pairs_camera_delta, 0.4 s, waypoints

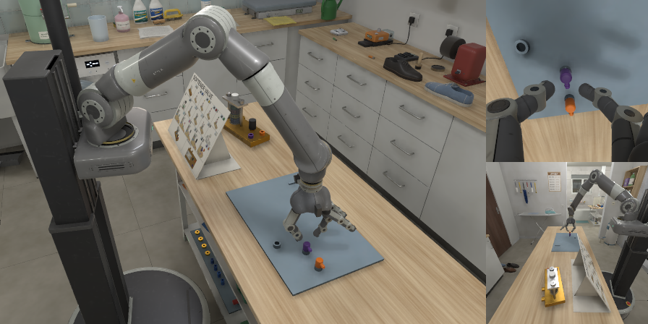R 194 210 1184, 5 82 57, 97 -18 17, 34, tips 0 -30 176, 30 125 157, 0 27 178, -30 125 157. Base. Camera 936, 0 -82 -57

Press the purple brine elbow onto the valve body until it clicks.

position x=+0 y=+35 z=+25 rotation rx=+0.0 ry=+0.0 rz=+0.0 grip=+1 thumb thumb_x=+0 thumb_y=+0 thumb_z=+0 index index_x=+0 index_y=+0 index_z=+0 middle middle_x=+0 middle_y=+0 middle_z=+0 ring ring_x=+0 ring_y=+0 ring_z=+0 | base forward=+0 left=+0 turn_left=+0.0
